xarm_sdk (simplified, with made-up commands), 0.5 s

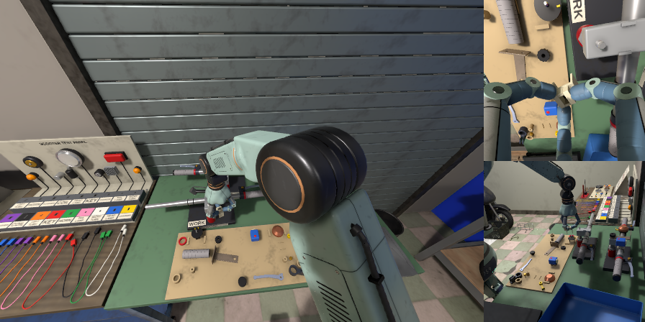R 440 286 159, -4 1 -100, 84 -54 -4, 20, tips 0 -19 132, 14 8 132, -16 9 132. Base. Camera 57 207 740, 77 -2 -64, -3 -100 0
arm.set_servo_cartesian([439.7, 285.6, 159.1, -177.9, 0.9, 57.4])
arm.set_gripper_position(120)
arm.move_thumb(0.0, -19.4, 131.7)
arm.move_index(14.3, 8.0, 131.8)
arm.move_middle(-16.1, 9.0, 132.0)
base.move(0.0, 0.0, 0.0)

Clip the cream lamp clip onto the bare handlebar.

arm.set_servo_cartesian([534.2, 264.1, 158.3, -178.4, 1.7, 36.3])
arm.set_gripper_position(31)
arm.move_thumb(0.0, -10.5, 125.8)
arm.move_index(2.3, 0.9, 123.8)
arm.move_middle(-3.1, 1.0, 122.0)
